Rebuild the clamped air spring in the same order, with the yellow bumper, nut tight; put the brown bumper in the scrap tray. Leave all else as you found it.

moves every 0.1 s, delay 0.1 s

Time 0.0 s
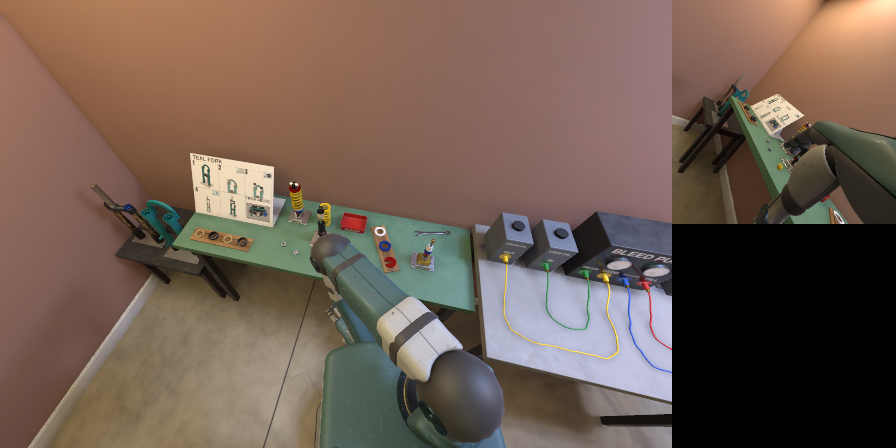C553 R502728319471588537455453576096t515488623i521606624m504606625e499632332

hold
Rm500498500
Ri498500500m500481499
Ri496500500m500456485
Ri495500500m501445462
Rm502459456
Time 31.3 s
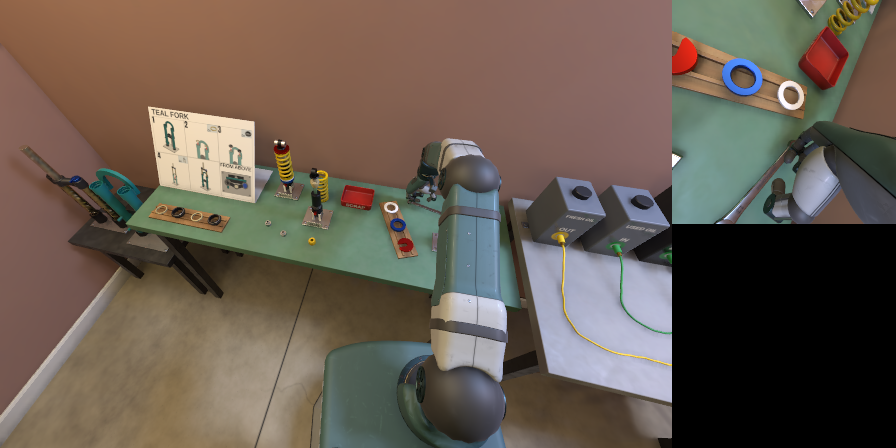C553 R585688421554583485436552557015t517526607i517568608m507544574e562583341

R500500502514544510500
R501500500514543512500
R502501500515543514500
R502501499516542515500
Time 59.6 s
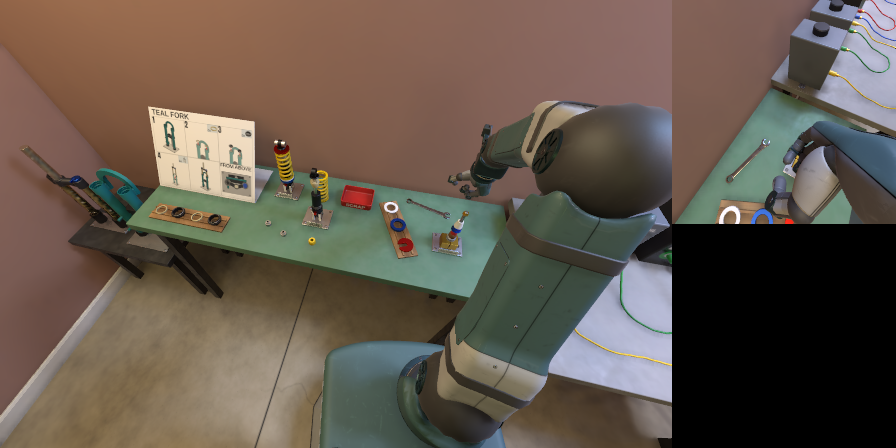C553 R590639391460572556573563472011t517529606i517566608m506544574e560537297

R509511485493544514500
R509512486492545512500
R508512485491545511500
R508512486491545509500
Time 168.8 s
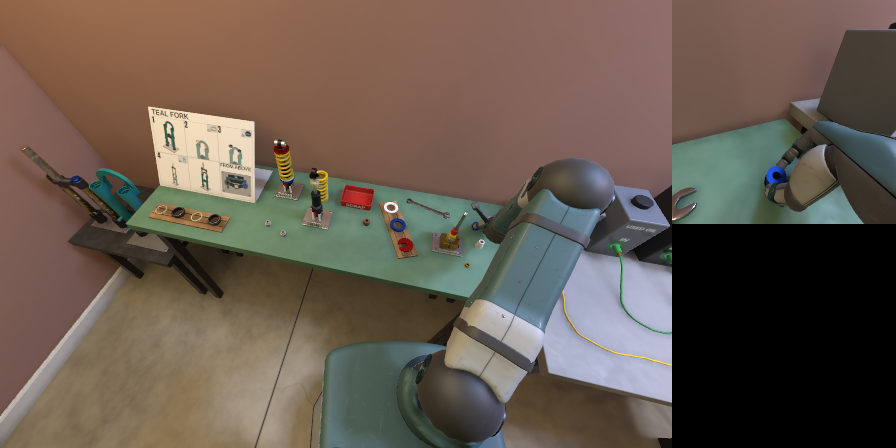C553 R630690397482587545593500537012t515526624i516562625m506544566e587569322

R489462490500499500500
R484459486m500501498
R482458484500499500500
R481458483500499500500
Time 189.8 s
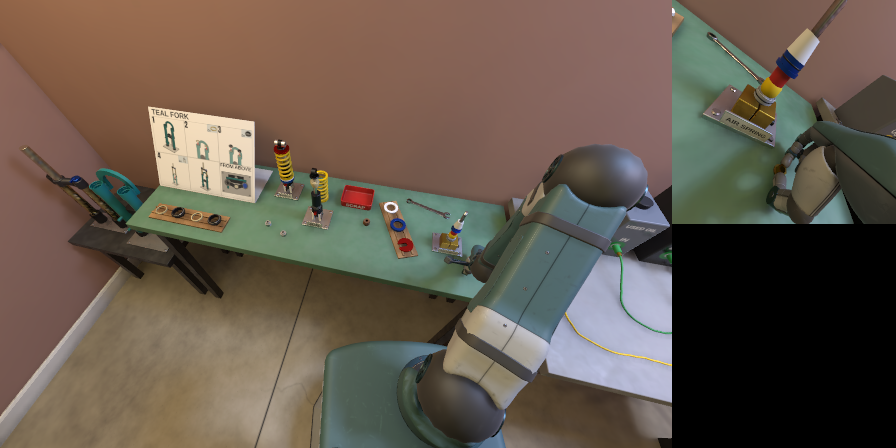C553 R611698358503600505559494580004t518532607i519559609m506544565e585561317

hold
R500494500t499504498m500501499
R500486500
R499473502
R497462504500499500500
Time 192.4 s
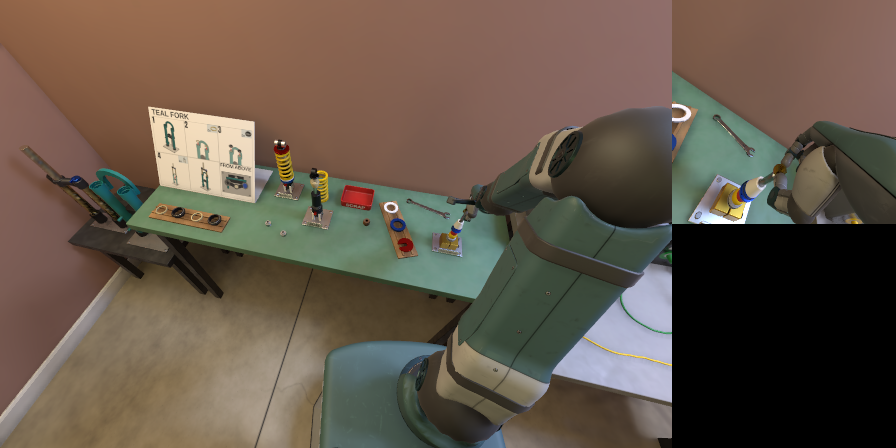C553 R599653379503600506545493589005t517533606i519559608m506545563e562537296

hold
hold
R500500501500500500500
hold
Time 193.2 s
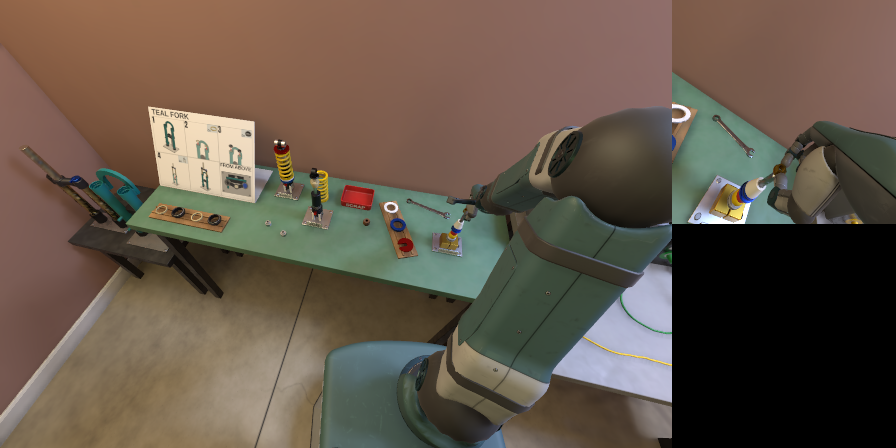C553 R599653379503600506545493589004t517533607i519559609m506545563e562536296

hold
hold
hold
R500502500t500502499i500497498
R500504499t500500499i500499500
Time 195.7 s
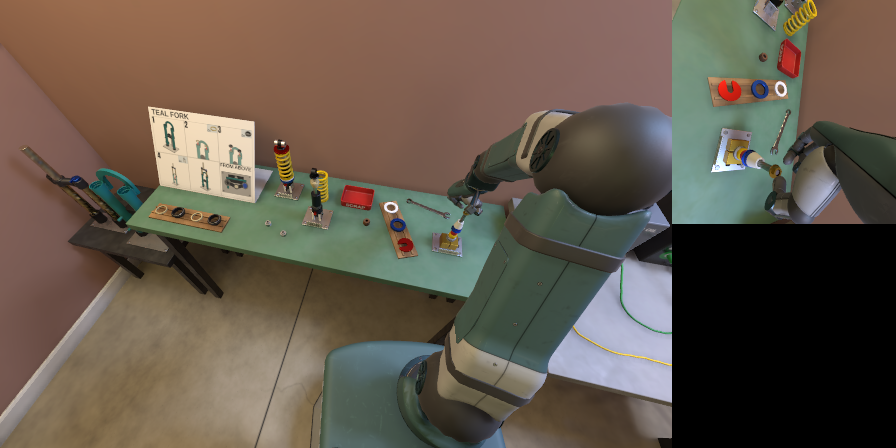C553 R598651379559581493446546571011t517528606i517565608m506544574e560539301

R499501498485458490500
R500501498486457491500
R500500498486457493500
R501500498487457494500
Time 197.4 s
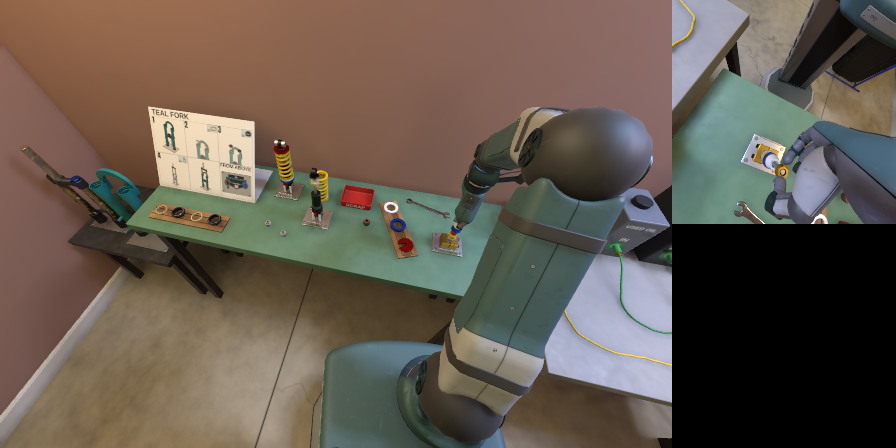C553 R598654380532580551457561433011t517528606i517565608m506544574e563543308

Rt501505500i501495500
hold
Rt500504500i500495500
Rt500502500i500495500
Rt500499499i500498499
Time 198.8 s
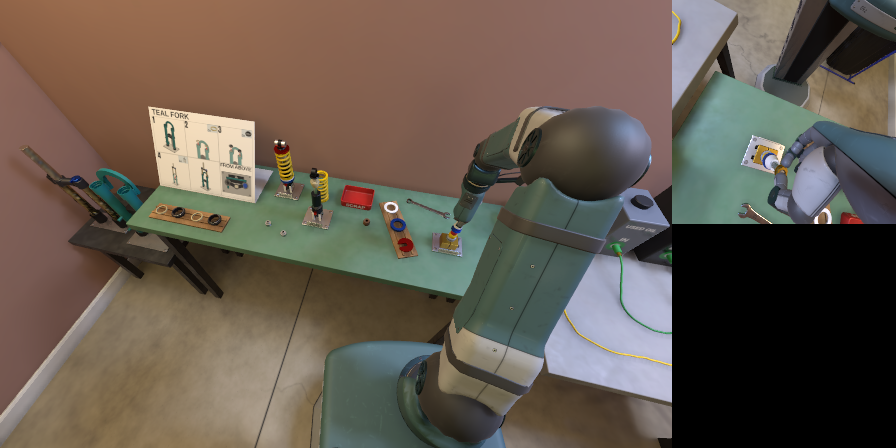C553 R598654380542580544445561443003t517533606i519558607m507544566e563544309

R501501504500549500500m500500497
R501501504500554500500
R502502504500556500500
R503502504500557500500m500501499
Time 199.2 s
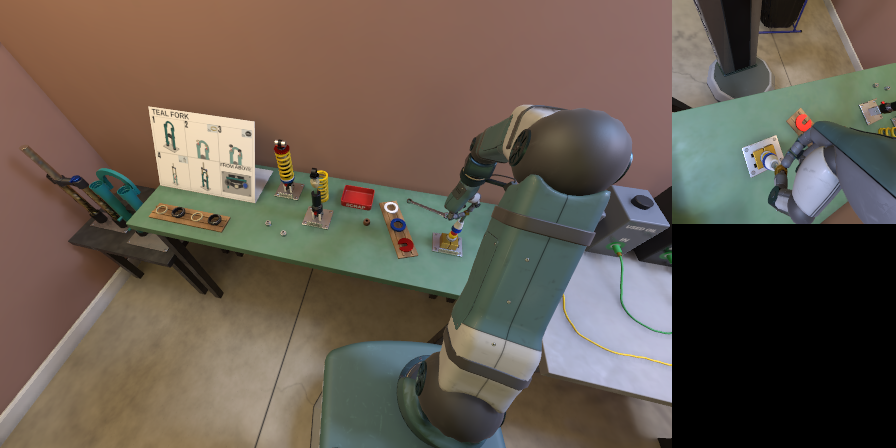C553 R599654379560580503420560497003t517533606i518558607m507544564e564547313

R504502503500557500500
R504502502500558500500
R505502501500558500500
R505501500500559500500
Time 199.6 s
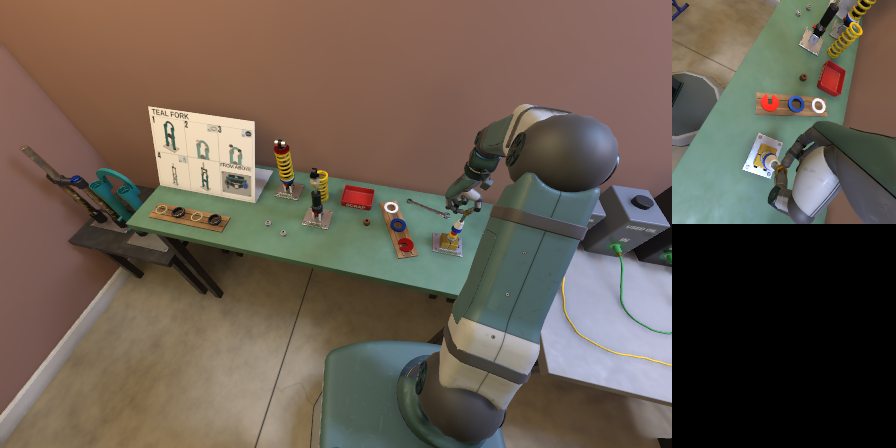C553 R599654379542580456445560558003t517533606i518558607m507545563e567551316

R505501499500560500500
R505502498501560500500
R504502497501560500500
R503502496500559500500
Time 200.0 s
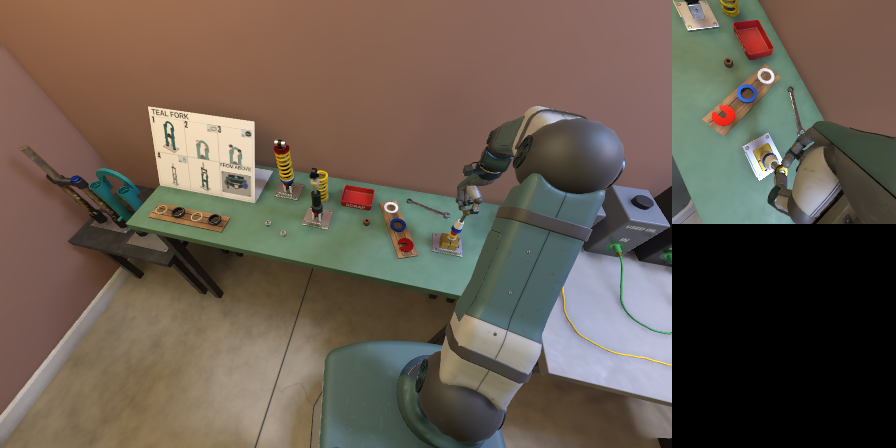C553 R599654378493580441510560580003t517533606i518558607m507545563e570551316

R503502495500559501500
R502502495500559500500
R501502495500558500500
R500502495500558500500
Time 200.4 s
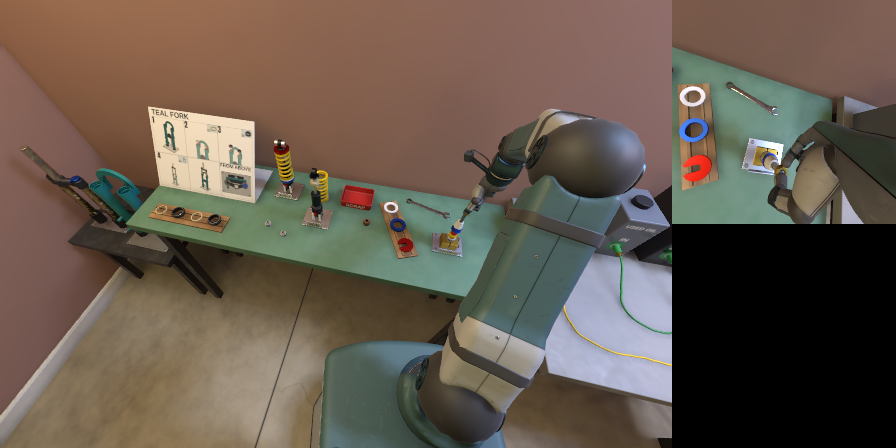C553 R598654378450580467567560544003t517533606i518558607m507545563e571549312

R499501495500557501500
R498502496500556501500
R497502496500555501500
R496502497499555501500
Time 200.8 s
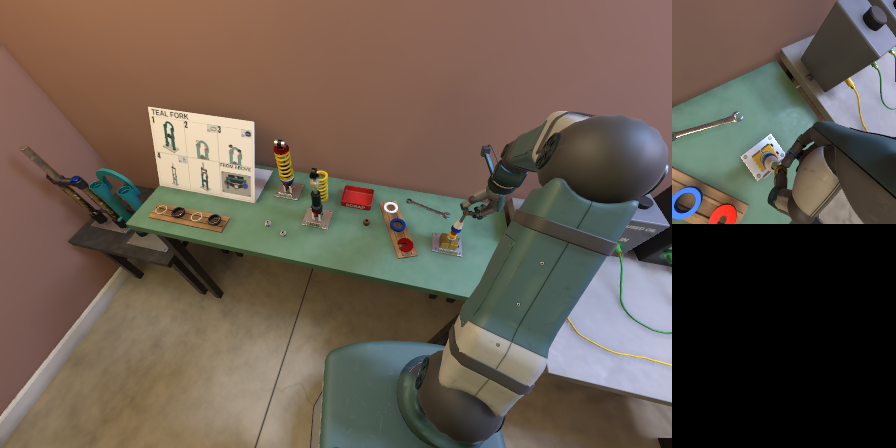C553 R597654379442580516578560481003t517533606i518558607m507545563e569545308

R496501498499554501500
R496501499500553501500t502508495i501494499
R496501500500552500500
R496502500500552500500
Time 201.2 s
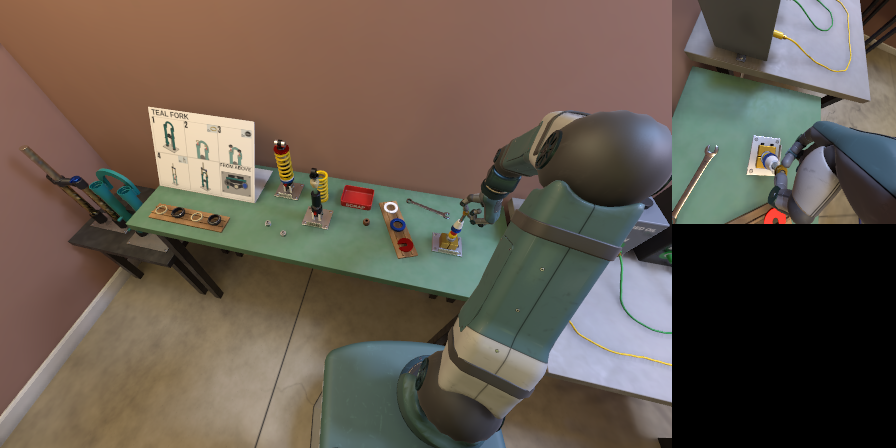C553 R598654379470580552541561432003t517533607i519558607m507545563e566543306

R496502501500551501500
R497501502499543501500
R498501503499533501500
R499502502500519500500
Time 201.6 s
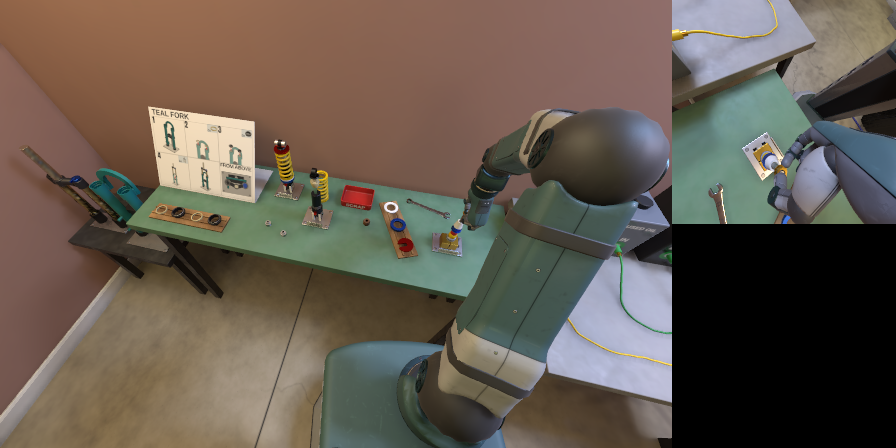C553 R598654380506580560492560421004t517533607i519558607m507545563e564542306

R499502502500507500500
hold
hold
R500500501500500500500
hold
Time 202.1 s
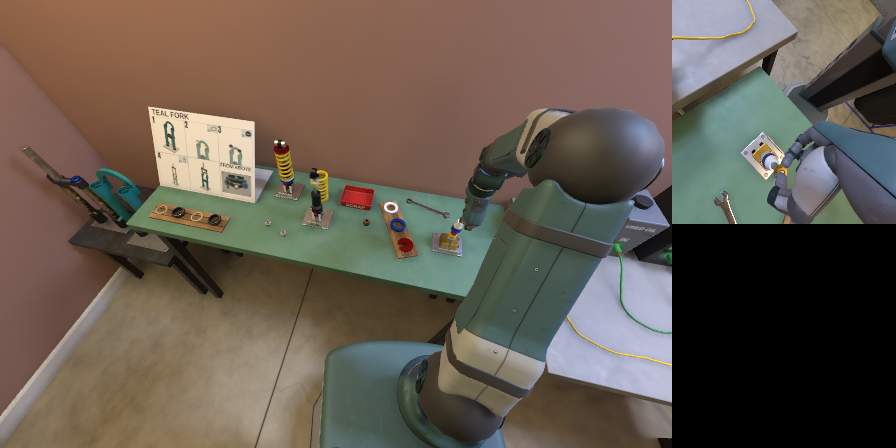C553 R598654380510580559487560421004t518533607i519558607m507545563e564542306

Rt502509494
hold
R500500500
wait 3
Rt502509495i500495499
R500501501t501504497i500497499
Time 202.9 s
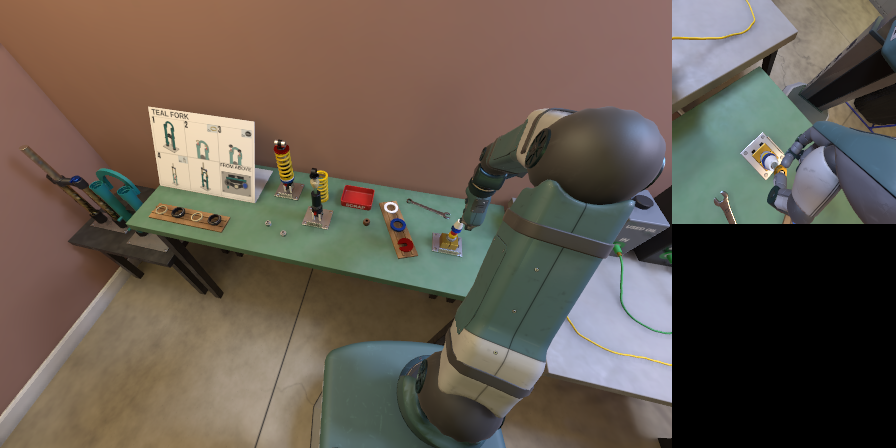C553 R598654379510580559487560421004t518533607i519558607m507545563e564542306

R500501502500498500500t500499500i501500500
R501501502500487500500t500497500i500502500
R501501501500474500500t500495500i500504500
R502501501500462500500i499504500
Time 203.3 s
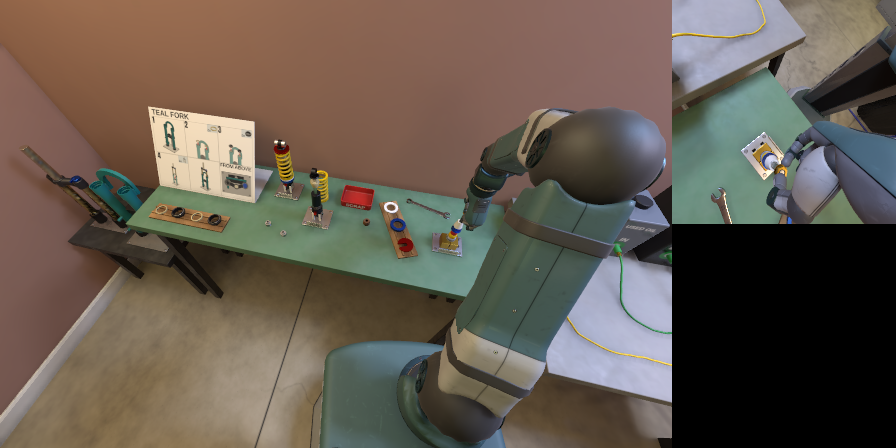C553 R598654380499580560502560420008t518530607i519561607m507545563e565542306

R503500500500453500500t500498500
R503500500500450500500
R503500500500449500500
R502500500500448500500i500501501m500499505
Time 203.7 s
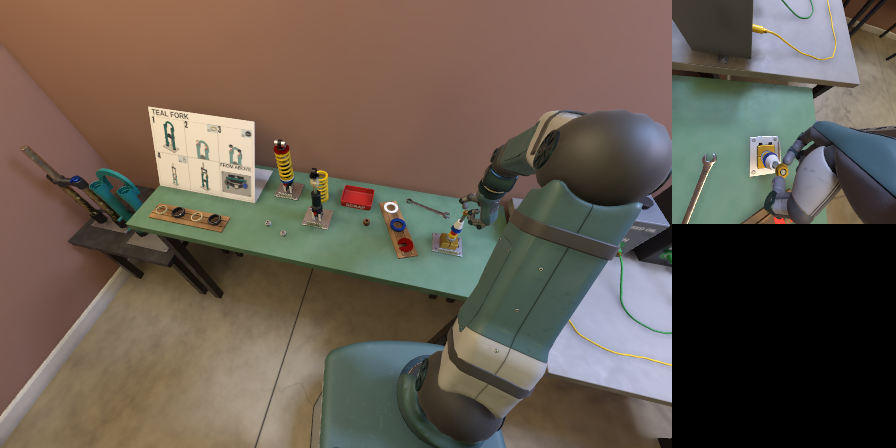C553 R597654379459580544554560441011t518528607i518563607m507545563e567544306

R502500501501447500500t500501500m500500506
R502500501500447500500m500500506
R502500502500446500500m500500506
R501500503501445500500m500499505
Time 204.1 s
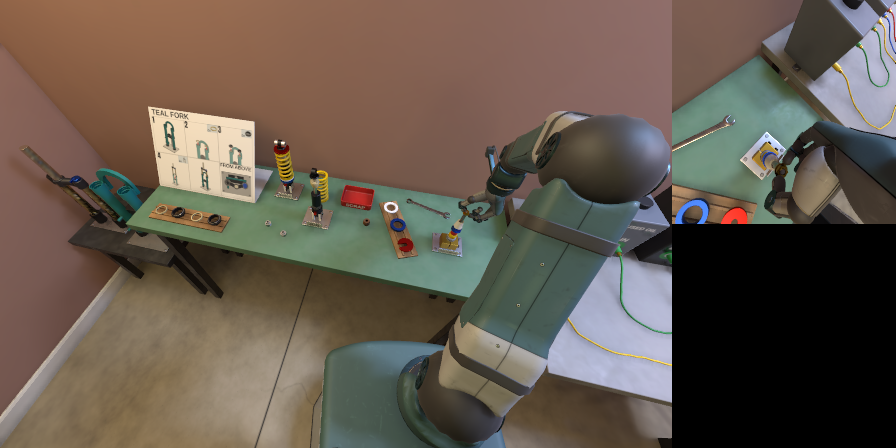C553 R597654378440580502580560498010t518529607i518564608m507544570e570546309

R500500503500445500500
R500500503500445500500
R500500502500444500500m500500501
R499500502500443500500
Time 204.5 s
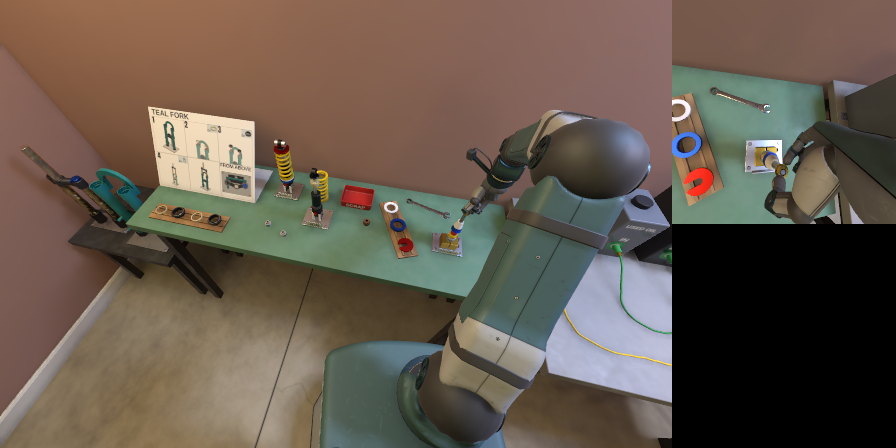C553 R598654377458580457555560557010t518529607i518564608m507543574e571550313

R498500502500442500500
R498500502500442500500
R498500501500442500500
R497500501500442500500
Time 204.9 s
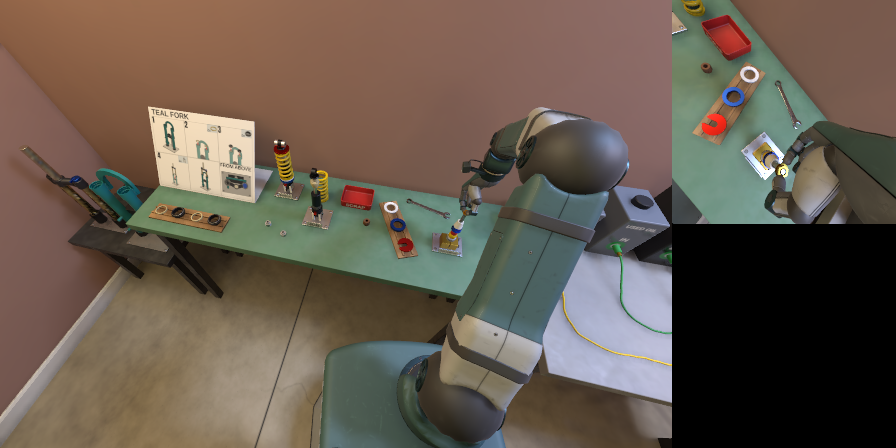C553 R599654378506580440492560579010t518529607i518564608m507543574e570552316

R497500500500442500500
R497500499500442500500
R497500499500443500500
R498500499500443500500
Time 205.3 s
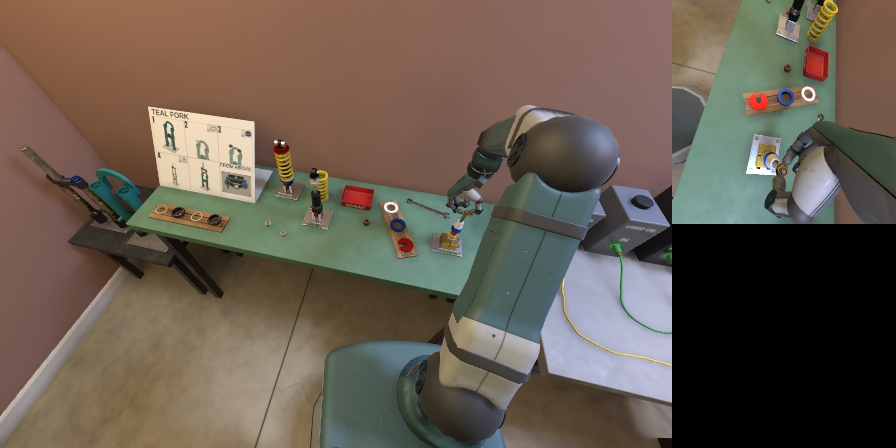C553 R599655379549580466435560546010t518529607i518564608m507543574e566550316

R499499498500443500500
R498500497500444500500
R499500498500445500500
R499500498500446500500
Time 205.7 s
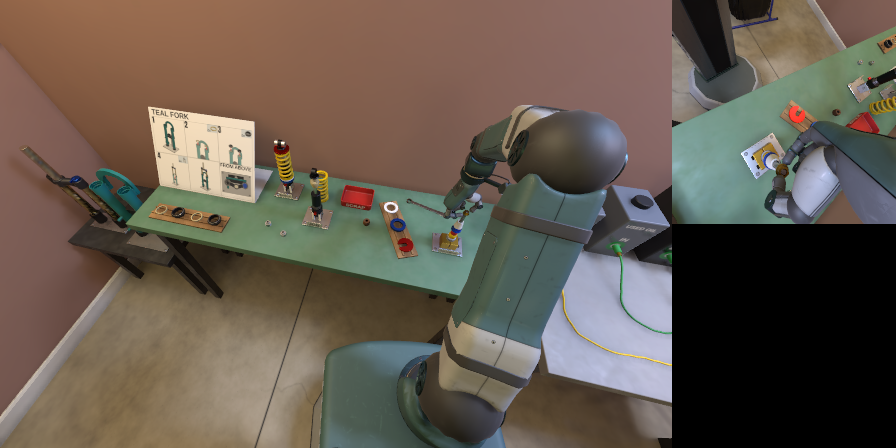C553 R599654380559580514422560482010t518529607i518564608m507543574e564546312

R500500498500448500500
R500500497500455500500
R501499498500466500500
R501500500500481500500
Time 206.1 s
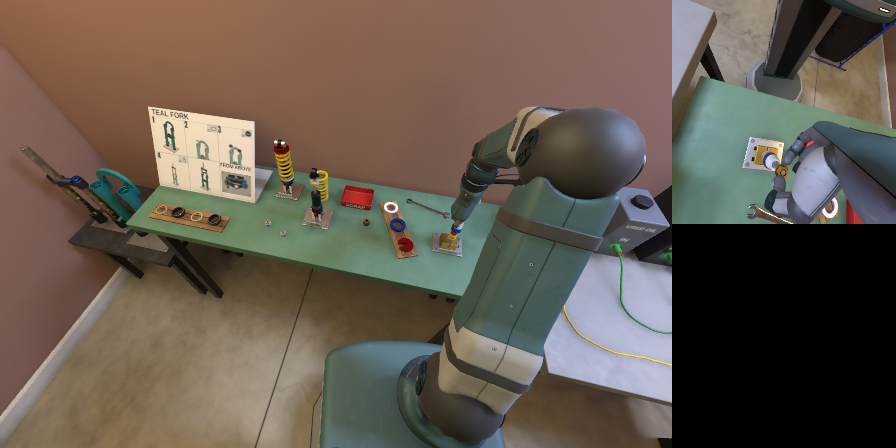C553 R598654380538579547450561438010t518529607i518564608m507543574e563544308

R500500500
hold
R500500500500500500500
hold
hold
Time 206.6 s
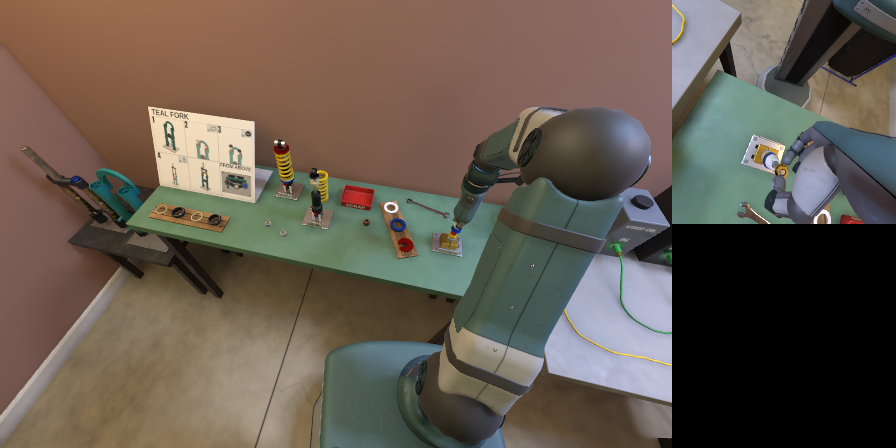C553 R598654380535580549454561435010t518529607i518564608m507543574e563544308

Rt500505500i500495500
hold
Ri501495500
Rt500499499i501499499
Rt500503497i501496497m500500498
Rt500506496i501493495m500500497
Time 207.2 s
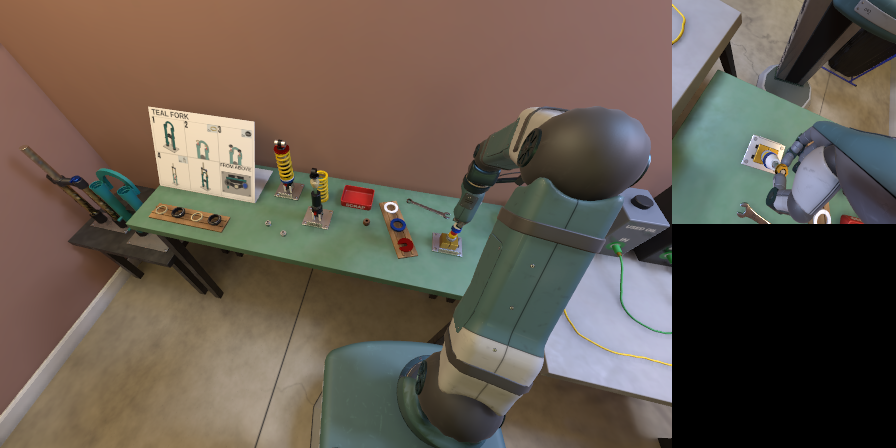C553 R598654380535580549454561435005t518532606i519561608m507543574e563544308

Rt501507497i501492496m500500497
Rt501508497i501492497m500500497
R500500500500502500500m500500497
R501500501500513500500m500500497
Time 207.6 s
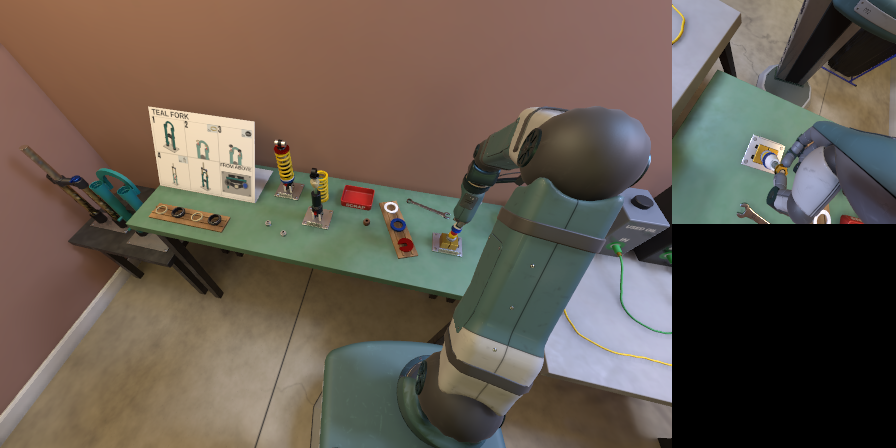C553 R598654380536579549453561436004t518533607i518558606m507543570e563543308

R501500502500526500500i501494498m500500497
R500501503500540500500
R501501504500549500500m500500497
R502501504500553500500
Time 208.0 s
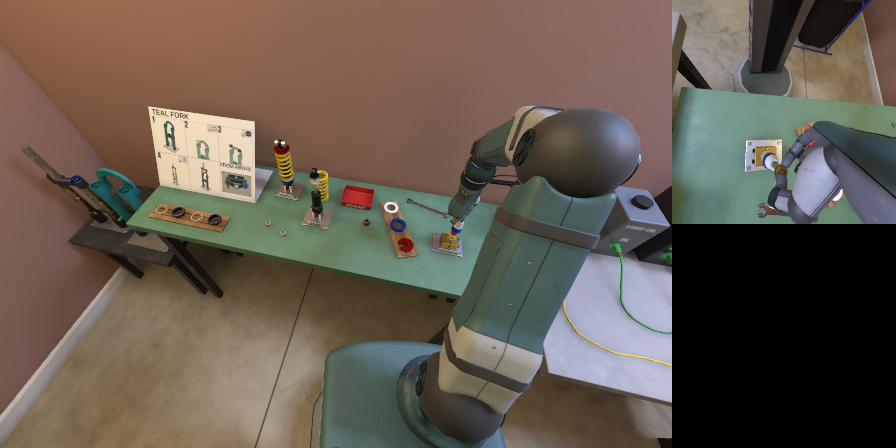C553 R599654380556580524426560469003t517533607i518559607m507543566e564545311

R502501503500555500500m500500497
R503501503500556500500
R504501502500557500500
R504501501500557500500t502508495m500501499
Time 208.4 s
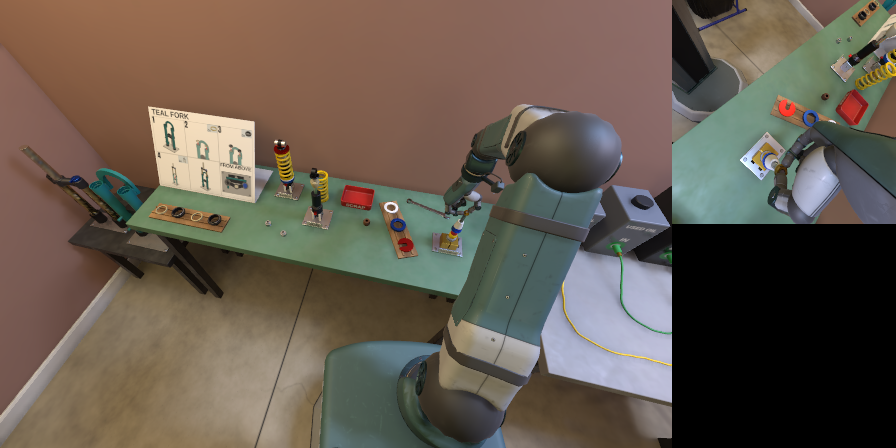C553 R599654379555580475427560533003t517533607i518559607m507543564e566549315

R504501500500558500500
R504501500500558500500
R504501499500559500500
R504501498501559500500
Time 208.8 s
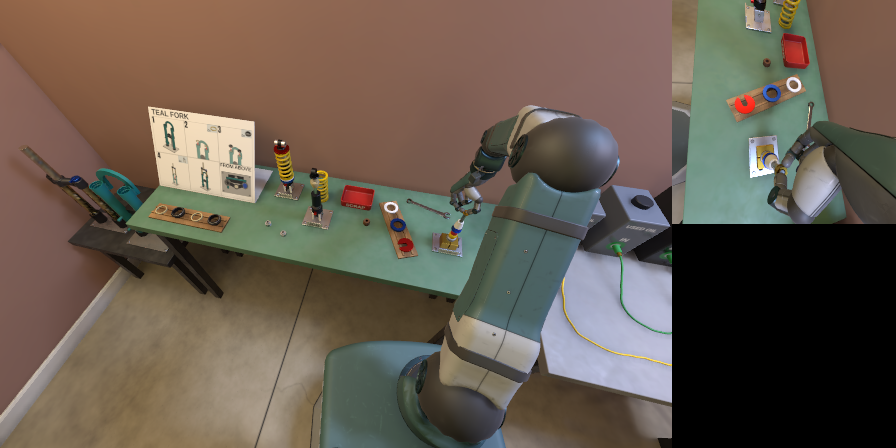C553 R599654378517580442478560577004t517533607i518559607m507544563e569552317

R504501497501559500500
R503501496500559500500
R502501496500558500500
R501501496500558500500
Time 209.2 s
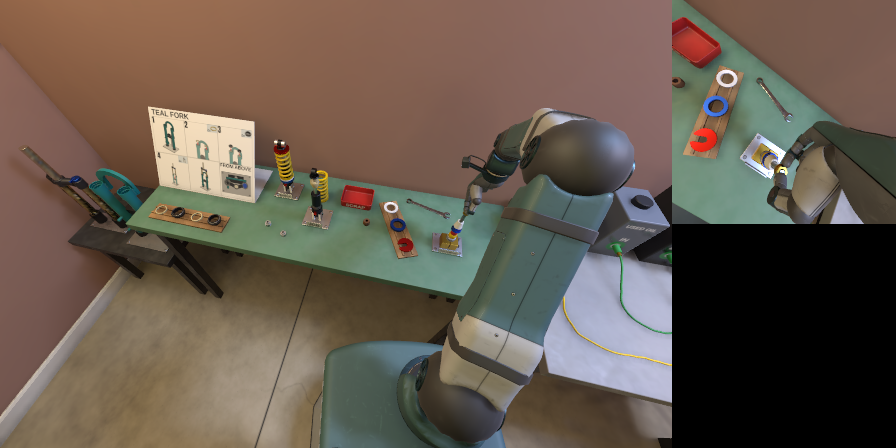C553 R598654378467580450545560567004t518533607i518559607m507544563e571550314

R500501496500557500500
R499501496500556500500
R499501496500556500500
R498501497500555500500
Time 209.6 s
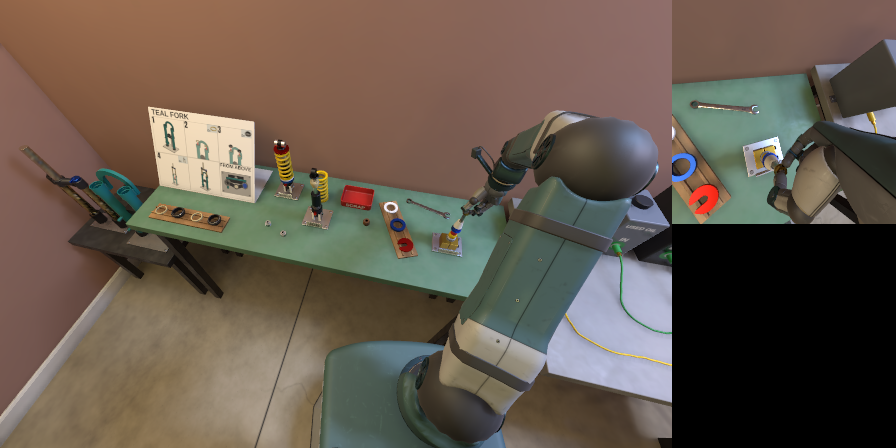C553 R598654378441580492579560511004t518533607i518559607m507544563e571547310

R497501497500554501500
R497501498500553501500
R497501499500553501500
R497501500500552501500
